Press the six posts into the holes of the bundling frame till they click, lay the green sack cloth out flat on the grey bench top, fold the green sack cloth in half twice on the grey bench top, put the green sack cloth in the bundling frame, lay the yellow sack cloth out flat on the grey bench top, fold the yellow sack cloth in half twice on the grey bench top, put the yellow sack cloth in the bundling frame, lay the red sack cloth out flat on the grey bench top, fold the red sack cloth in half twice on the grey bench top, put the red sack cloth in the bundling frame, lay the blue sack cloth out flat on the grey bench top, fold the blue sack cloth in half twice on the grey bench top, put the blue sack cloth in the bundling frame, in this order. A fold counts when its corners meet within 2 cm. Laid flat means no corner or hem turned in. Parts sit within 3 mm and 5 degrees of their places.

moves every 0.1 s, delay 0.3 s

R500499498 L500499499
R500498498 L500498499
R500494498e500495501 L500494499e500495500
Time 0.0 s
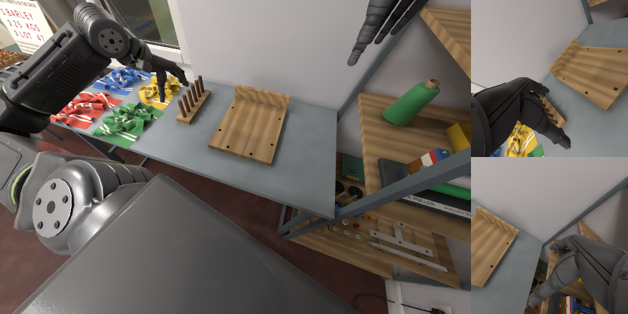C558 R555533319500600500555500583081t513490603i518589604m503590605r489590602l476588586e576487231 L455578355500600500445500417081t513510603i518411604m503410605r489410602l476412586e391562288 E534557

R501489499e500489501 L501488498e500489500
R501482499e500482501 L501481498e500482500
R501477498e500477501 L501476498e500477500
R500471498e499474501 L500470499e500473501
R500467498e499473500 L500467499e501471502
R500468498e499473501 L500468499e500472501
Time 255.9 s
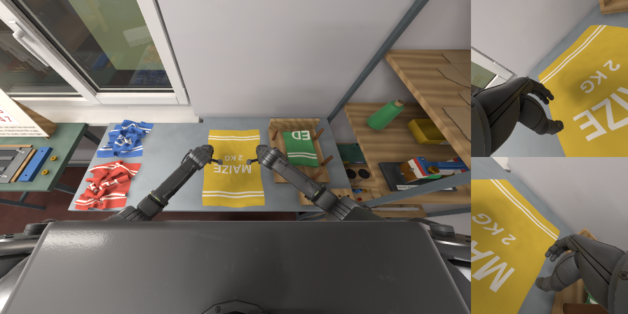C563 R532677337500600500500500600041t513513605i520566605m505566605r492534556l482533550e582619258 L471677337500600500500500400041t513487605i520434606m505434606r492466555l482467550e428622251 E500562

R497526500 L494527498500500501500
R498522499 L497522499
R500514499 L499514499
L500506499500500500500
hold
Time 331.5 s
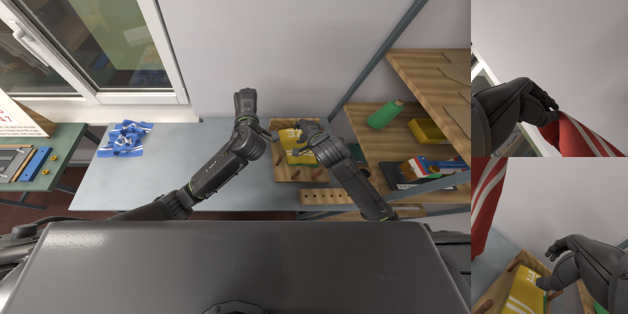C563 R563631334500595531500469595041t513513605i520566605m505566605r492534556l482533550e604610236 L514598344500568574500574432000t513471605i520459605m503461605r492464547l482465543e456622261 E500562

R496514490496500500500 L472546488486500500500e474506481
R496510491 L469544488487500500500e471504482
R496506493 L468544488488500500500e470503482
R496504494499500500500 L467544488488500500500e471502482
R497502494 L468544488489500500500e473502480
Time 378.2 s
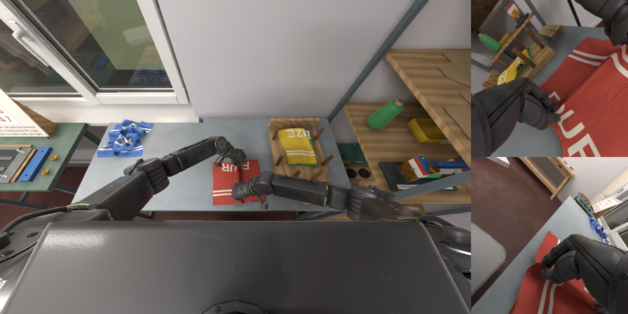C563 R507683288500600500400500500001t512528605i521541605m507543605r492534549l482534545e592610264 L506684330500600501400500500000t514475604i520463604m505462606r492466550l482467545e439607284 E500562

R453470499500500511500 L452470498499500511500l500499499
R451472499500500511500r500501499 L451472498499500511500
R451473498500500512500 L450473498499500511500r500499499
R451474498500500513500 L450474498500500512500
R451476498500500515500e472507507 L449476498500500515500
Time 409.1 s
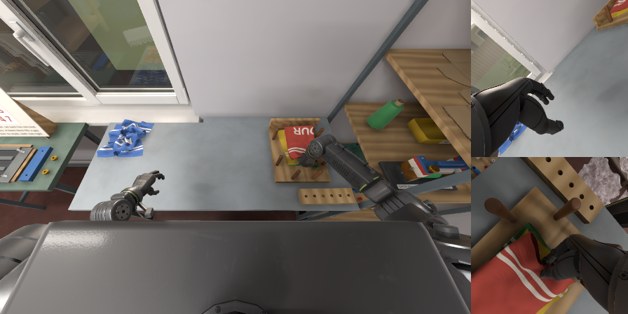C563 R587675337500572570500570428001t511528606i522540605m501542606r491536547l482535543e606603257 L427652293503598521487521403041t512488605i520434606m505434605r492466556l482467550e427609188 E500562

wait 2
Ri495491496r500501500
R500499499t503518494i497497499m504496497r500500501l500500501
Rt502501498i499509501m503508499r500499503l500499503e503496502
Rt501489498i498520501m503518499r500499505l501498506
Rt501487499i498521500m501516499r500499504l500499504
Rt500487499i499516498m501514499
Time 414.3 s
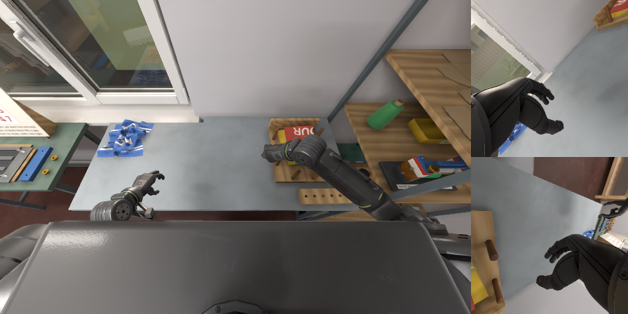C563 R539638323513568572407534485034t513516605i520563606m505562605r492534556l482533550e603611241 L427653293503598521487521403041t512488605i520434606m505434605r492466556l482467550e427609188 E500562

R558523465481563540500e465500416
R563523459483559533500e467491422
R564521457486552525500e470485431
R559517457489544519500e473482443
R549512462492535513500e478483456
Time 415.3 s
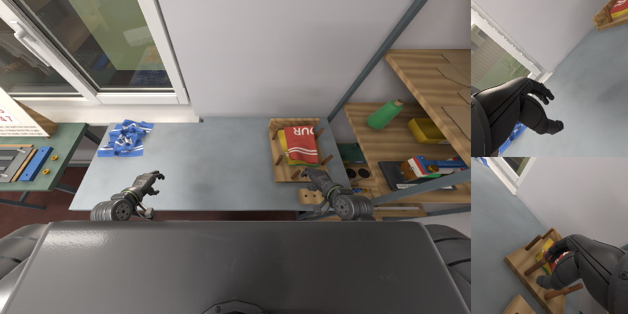C563 R575652295496598521482478596034t513516605i520563606m505562605r492534556l482533550e581608190 L427652293503598521487521403041t512488605i520434606m505434605r492466556l482467550e427609189 E500562

R500500500
hold
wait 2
R500500501
R500500502
hold
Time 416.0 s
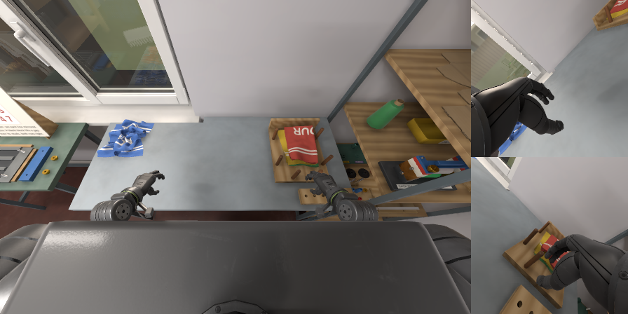C563 R577652294497598521486479597034t513516605i520563606m505562605r492534556l482533550e580608189 L427652293503598521487521403041t512488605i520434606m505434605r492466556l482467550e427609189 E500562

hold
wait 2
B500503500
B500509500
B500517500
B500525500
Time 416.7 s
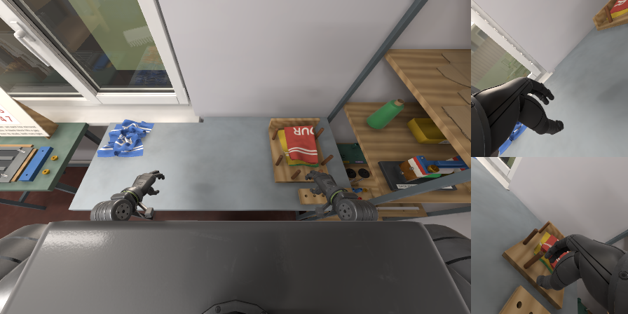C563 R577653294497598521486479597034t513516605i520563606m505562605r492534556l482533550e580608189 L427652293503598521487521403041t512488605i520434606m505434605r492466556l482467550e426609189 E500562

B500532500
B500538500
B500544500
B500550499
B500555499
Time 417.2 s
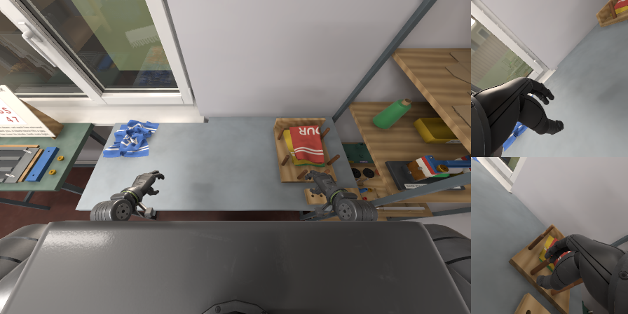C563 R576653294497598521486479597034t513516605i520563606m505562605r492534556l482533550e578609189 L426652293503598521487521403041t512488605i520434606m505434605r492466556l482467550e424609189 E500562

R498499500 B500560500
B500564500
B500567500
B500569500
B500570500
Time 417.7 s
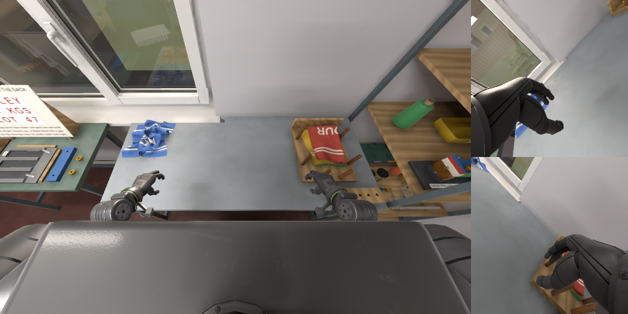C563 R576653294497598521486479597034t513516605i520563606m505562605r492534556l482533550e576608189 L426652293503598521487521403041t512488605i520434606m505434605r492466556l482467550e423609189 E500562

B500571499
B501571499
B501570500
B500568500
B500566500
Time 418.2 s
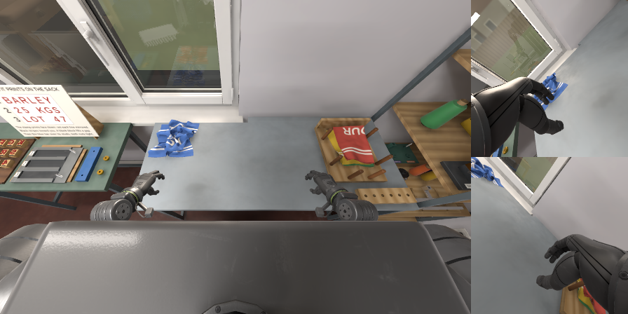C563 R577652294497598521486479597034t513516605i520563606m505562605r492534556l482533550e580608189 L427652293503598521487521403041t512488605i520434606m505434605r492466556l482467550e427609189 E500562

B500563499
B500559500
B500554500
B500549500
B500543499
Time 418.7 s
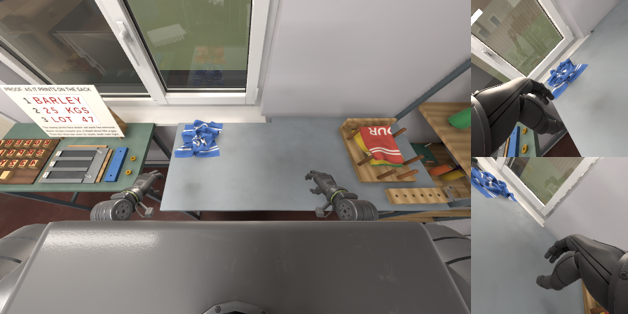C563 R577652294497598521486479597034t513516605i520563606m505562605r492534556l482533550e578608189 L427653293503598521487521403041t512488605i520434606m505434605r492466556l482467550e424609189 E500562

B500536500
B500530500
B500523500
B500515500
B500508500
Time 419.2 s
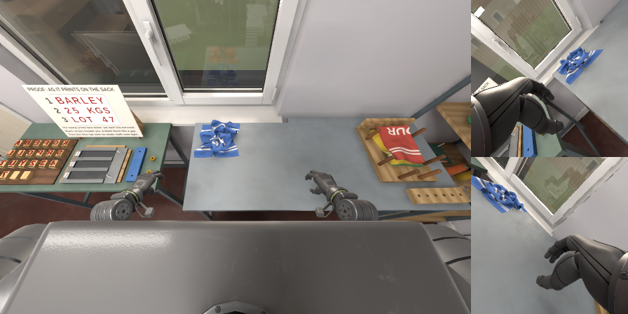C563 R577652294497598521486479597034t513516605i520563606m505562605r492534556l482533550e580608189 L427653293503598521487521403041t512488605i520434606m505434605r492466556l482467550e426609189 E500562

hold
hold
hold
hold
hold
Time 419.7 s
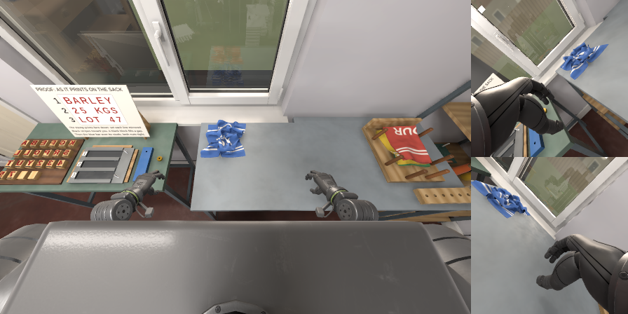C563 R577652294497598521486479597034t513516605i520563606m505562605r492534556l482533550e581608189 L427652293503598521487521403041t512488605i520434606m505434605r492466556l482467550e427609189 E500562

R489503509499500500500t500498500i500501500m500502500 L505503509499499500500t500499500i500501500
R479507519498500500500 L511507519498498500500t500494499i499504499m500503499r500500499
R466511531497499500500 L519511531497497500500t500498500i500502500m500501500r500501500
R456514540496499499500e478531543 L524515540496497500500i500501500e512527541
R450516545496499499500e482530550 L527516545496497500500t500501500e506526547
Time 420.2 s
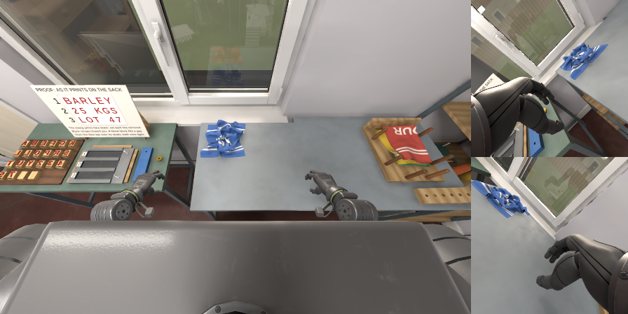C563 R575653295497598520486479597035t513515605i520563606m505563605r492534556l482533550e578611192 L428653295503598520487520403040t513487605i520434606m505434605r492466555l482467550e428611192 E500562

R446516548496499499500e491525556 L528516547495496500500e504523551
R445516548496499499500e491522559 L528516547495496500500r500499500e505520553
R445515547495499499500e494517562 L529516547495496501500e506517554
R446516547495499500500e495512565 L530516548496496501500e503513555
R446516547496499500500e497507568 L530516547496496501500e502509556
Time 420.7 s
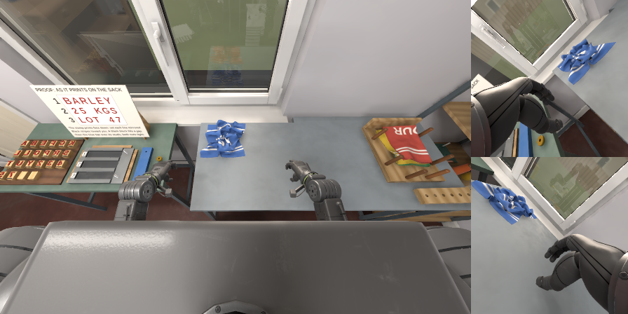C563 R556659312498599515485485598037t513514605i520564606m505564605r492534556l482533550e571623212 L438659311502599514492514401037t512485605i520436605m505435605r492467556l482467550e433622210 E500562

R446516547496499500500e496502571 L529516547496496500500e503505556
R446516547496499499500e493497573 L528516547496496500500e503502557
R446516546496499499500e489491575 L529516547496496500500e504498559
R447517546496499499500e482486574 L529517546496496500500e507495559
R449520545496500500500e470483568 L528521544496496500500e507491559
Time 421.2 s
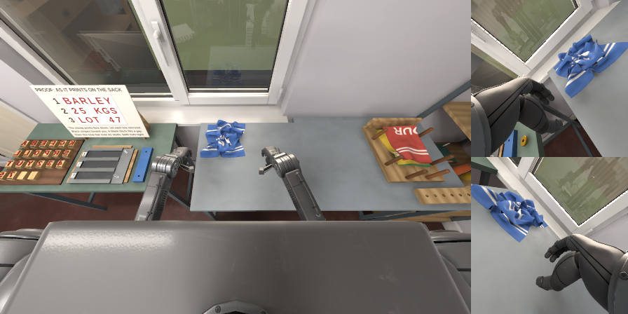C563 R533667332499600507483492598037t513514605i520564606m505564605r492534556l482533550e568626240 L450667331501600507498507400037t512485605i520436605m505435605r492466555l482467550e434626234 E500562

R453525542496500500500 L526526541496496500500e507487558
R465534531 L519534530e506487547
R478541518 L511541517e505489535
R490540506 L504540506
R496533499500500501500 L501532501
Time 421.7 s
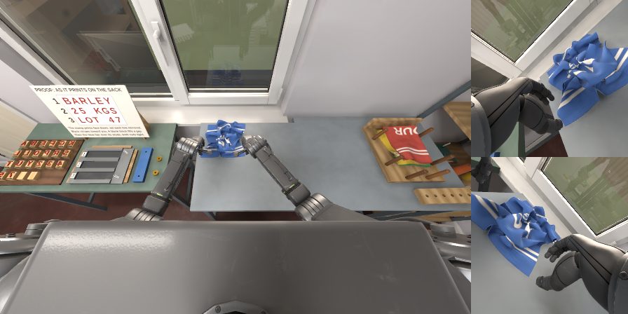C563 R512676350501600501483499599037t513514605i520564606m505564605r492534556l482533550e556620266 L462676349500600501504501400037t512485605i520436605m505435605r492466555l482467550e437622257 E500562

R500521497 L500520498500500499500
L501510498
hold
hold
hold
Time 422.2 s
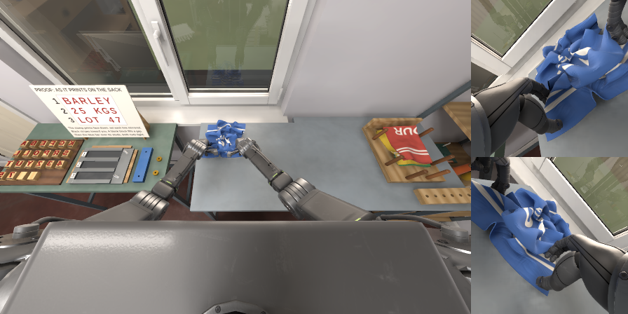C563 R508689353501600500483500598037t513514605i520564606m505564605r492534556l482533550e549617271 L463690353500600500505500400037t512485605i520436605m505435605r492466555l482467550e439621263 E500562

Rt500503500i500496500m500497500 Lt501497500i500503500m500503500
Rt500506500i500494500m500495500 Lt501495500i500505500m500505500
hold
Ri500494500m500495500 Li500505500m500505500
Rt500505500i500494500m500495500 Lt500495500i500505500m500505500
